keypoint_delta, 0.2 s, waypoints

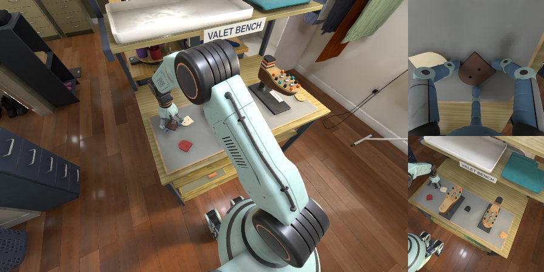R -175 637 486, 0 100 0, -100 -1 6, 68, tips 0 -42 147, 36 20 147, -37 21 147. Base. Camera 661, 0 84 54, 100 0 0

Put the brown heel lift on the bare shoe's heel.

R501502500490499501510499500t500505500i495498500m504497500 B500500500
